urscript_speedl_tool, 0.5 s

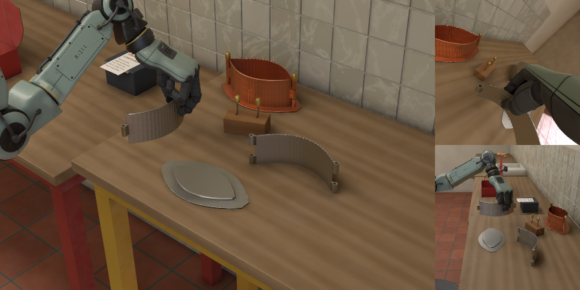R -110 814 1350, 0 100 0, 97 0 -24, 0, tips 20 47 148, 30 64 150, 8 62 150, -13 51 67. Camera 928, -2 56 83, 100 3 0

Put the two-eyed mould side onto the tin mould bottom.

speedl(in_tool([-0.029, 0.038, 0.013, -0.01, 0.00, -0.68]), a=5)
rq_move(255)
set_thumb([0.000, 0.000, 0.000])
set_index([0.001, 0.001, 0.002])
set_middle([0.000, 0.000, 0.000])
set_ring([0.000, 0.000, 0.000])
